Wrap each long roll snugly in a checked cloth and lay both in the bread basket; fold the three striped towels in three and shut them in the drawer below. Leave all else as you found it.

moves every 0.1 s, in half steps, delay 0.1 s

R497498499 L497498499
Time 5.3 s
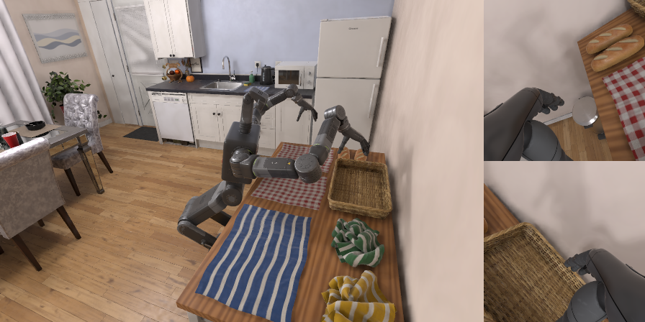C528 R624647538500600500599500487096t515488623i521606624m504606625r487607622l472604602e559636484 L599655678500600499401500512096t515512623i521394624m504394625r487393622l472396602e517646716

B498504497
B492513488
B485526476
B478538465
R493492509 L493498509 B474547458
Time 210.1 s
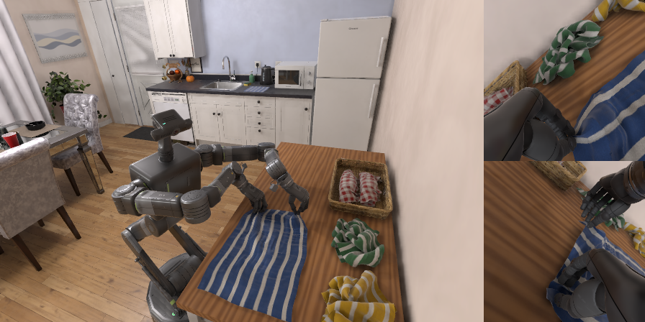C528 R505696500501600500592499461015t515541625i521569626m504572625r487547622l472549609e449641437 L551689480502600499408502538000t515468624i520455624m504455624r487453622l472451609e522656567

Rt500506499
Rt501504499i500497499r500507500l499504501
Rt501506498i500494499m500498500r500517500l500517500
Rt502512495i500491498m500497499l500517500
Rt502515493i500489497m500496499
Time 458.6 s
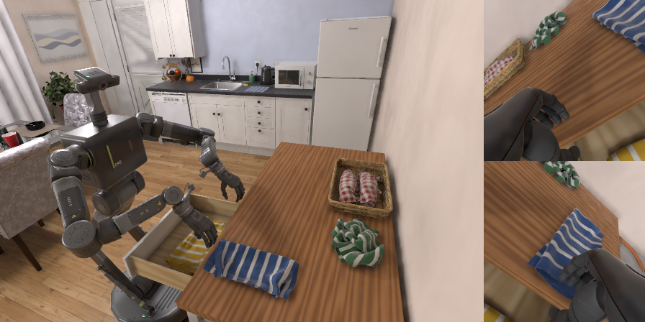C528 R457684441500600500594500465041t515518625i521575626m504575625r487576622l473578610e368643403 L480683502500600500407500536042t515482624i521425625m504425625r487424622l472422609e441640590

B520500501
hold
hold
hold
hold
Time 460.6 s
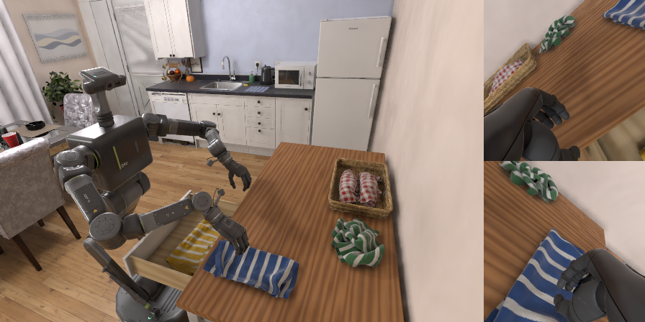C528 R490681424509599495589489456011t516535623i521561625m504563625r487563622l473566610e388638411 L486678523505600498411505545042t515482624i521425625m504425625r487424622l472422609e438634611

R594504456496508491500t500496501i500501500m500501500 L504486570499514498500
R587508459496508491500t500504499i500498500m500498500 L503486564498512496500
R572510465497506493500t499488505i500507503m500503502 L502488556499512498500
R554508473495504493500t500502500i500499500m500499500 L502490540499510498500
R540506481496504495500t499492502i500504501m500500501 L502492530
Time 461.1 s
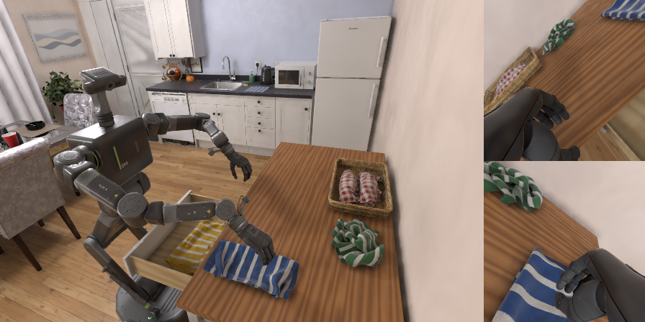C528 R511683415514599492586484452009t515537623i521560625m504562625r487563622l473564610e403632430 L487676538506600496416508554042t515482624i521425625m504425625r487424622l472422609e429627625

R527506486 L501494523500504500500
R512502493498502496500 L499494524500506500500
Rt500498501e515486535 L500494520
L498496510499502498500
L497496499
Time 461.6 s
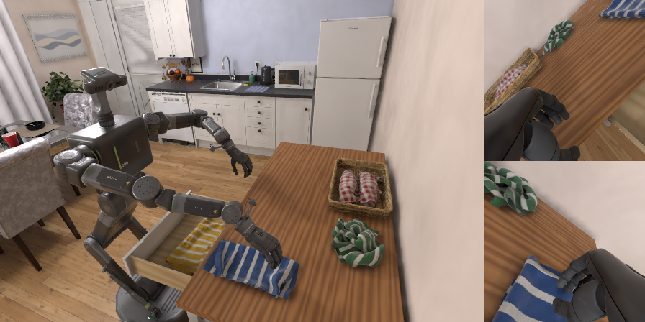C528 R515684413516598491585481450014t515532624i521562625m504561625r487563622l473564610e410626443 L488675543507600495418508557042t515482624i521425625m504425625r487424622l472422609e426625628

hold
R497498499
hold
hold
hold
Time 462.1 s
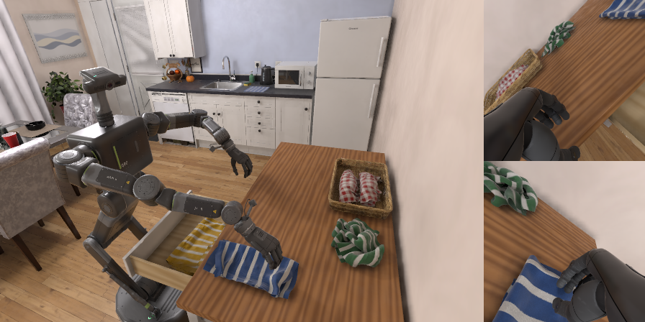C528 R515684413516598490585481450014t515532624i521562625m504561625r487563622l473564610e410626444 L488675543507600495418508557042t515482624i521425625m504425625r487424622l472422609e426625628

R496494500e497508493
Re492520475 L497496499e502506499
Re488530466 Le503512501
Re490534465 Le503516501
Re491536469 Le503520501
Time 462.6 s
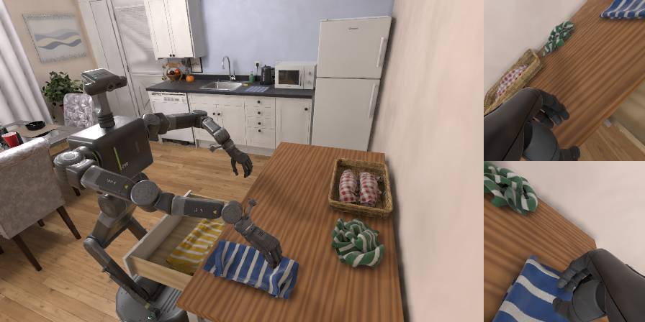C528 R515684413516598490585481450014t515532624i521562625m504561625r487563622l473564610e408632438 L488675543507600495418508557042t515482624i521425625m504425625r487424622l472422609e426627629

Re495538472 L497494499e503522501
R497494499e495538472 Le505526502
Re496538471 Le505530502
R497494499e499540472 Le506534499
Re500540474 Le506536499
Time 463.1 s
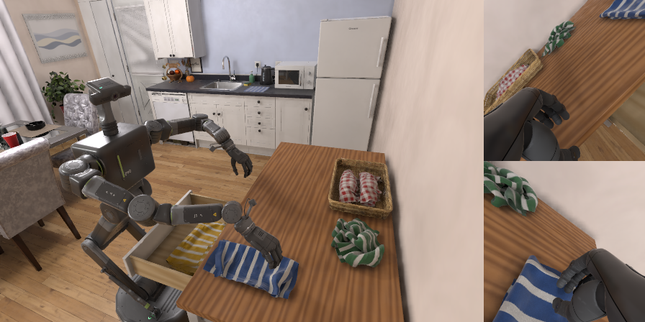C528 R514684413516598490585481450014t515532624i521562625m504561625r487563622l473564610e406642430 L488675543507600495418509557042t515482624i521425625m504425625r487424622l472422609e427633629

Re502538475 Le508536499
Re503538477 Le508536499
Re506538478 Le510536498
Re507536480 Le510536498
R497496499e507532482 L497498499e510534498
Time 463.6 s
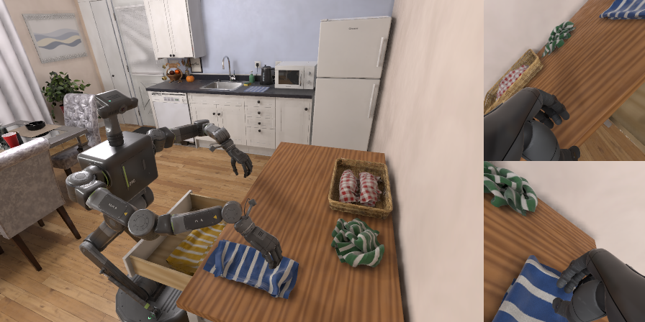C528 R514684413516598490585481450014t515532624i521562625m504561625r487563622l473564610e407651424 L488675543507600495418508557042t515482624i521425625m504425625r487424622l472422609e430642629

R497498499e506530484 L497498499e510532498
Re507526486 Le509528496
Re507522491 Le509524496
R497498499e506516493 L497498499e507518497
R497500499e505512496 L497500499e506514498
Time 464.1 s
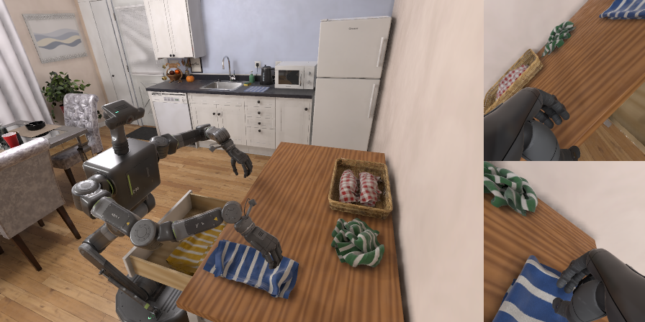C528 R515684413516598490585481450014t515532624i521562625m504561625r487563622l473564610e408658421 L488675543507600495418509557042t515482624i521425625m504425625r487424622l472422609e432649628

Re504508498 Le504510498
hold
hold
hold
R505506491499500498500
R513514484498498494500
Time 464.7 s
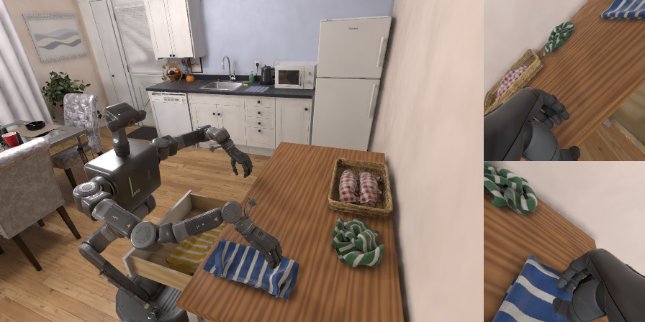C528 R515684413516598490585481450014t515532624i521562625m504561625r487563622l473564610e409659420 L487675543507600495418509557042t515482624i521425625m504425625r487424622l472422609e432650628

R518524477494498492500
R520532476493498490500
R516536480496498491500
R510536487497498493500
R504530494498500496500
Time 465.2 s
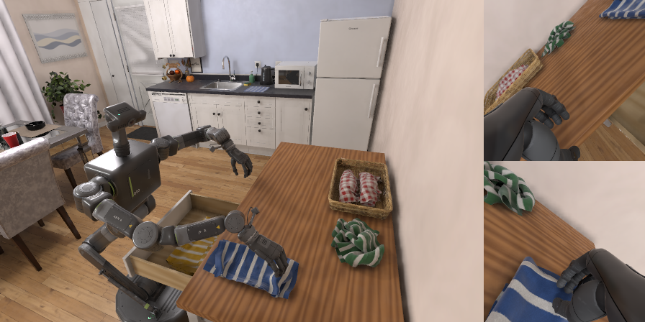C528 R520691408523597487584474453014t515532624i521562625m504561625r487563622l473564610e409662422 L488675543507600495418508557042t515482624i521425625m504425625r487424622l472422609e432650628

R501524497
hold
R497504499
hold
hold
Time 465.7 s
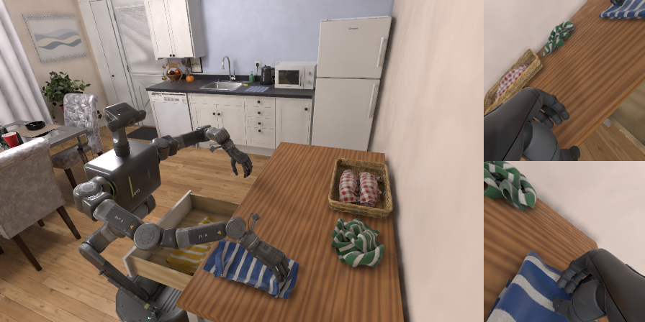C528 R520695407524596486584473453013t515533624i521562625m504561625r487563622l473564610e409663423 L487675543507600495418509557042t515482624i521425625m504425625r487424622l472422609e432650628

R503502512500492500500
R507502525500484500500t501498500
R512502543500476500500
R514500553500470500500
R514500559500468500500
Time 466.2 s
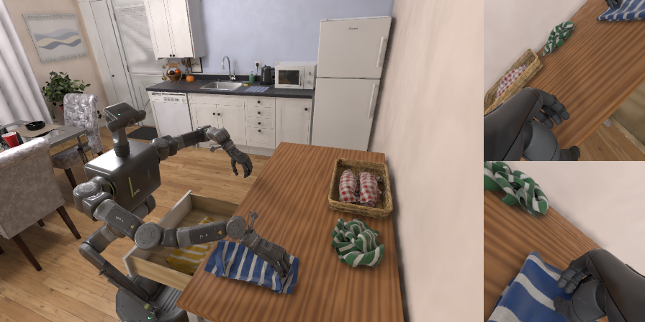C528 R523695415525596490590473465013t514534624i521562625m504561625r487563622l473564610e410663424 L488675543507600495418508557042t515482624i521425625m504425625r487424622l472422609e432650628

R513500560500466500500t502496501
R509500561503466501500
R504500561503466501500
R501500563500466500500t502496502
R498500562500466500500
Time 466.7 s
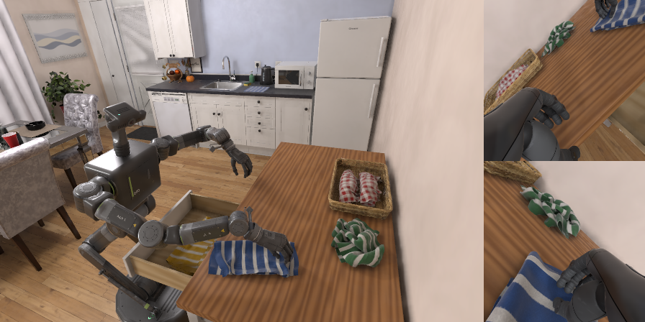C528 R525695430526596497596473492014t515532624i521562625m504561625r487563622l473564610e411664427 L488675543507600495418508557042t515482624i521425625m504425625r487424622l472422609e432650628

R493502560500466500500
R490502559503466501500
R488504557501468502500
R486504554501470502500
R486504543500476500500
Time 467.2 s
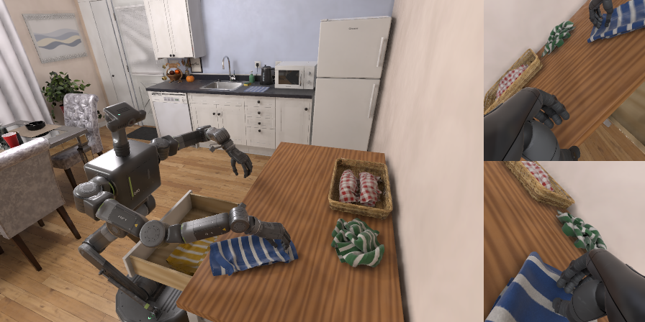C528 R524695444525597504595474518014t515532625i521562625m504561625r487563622l473564610e412665429 L488675543507600495418509557042t515482624i521425625m504425625r487424622l472422609e432650628

R487502531502482499500t502496500e499502498
R490502517
R494502507501496502500
hold
hold
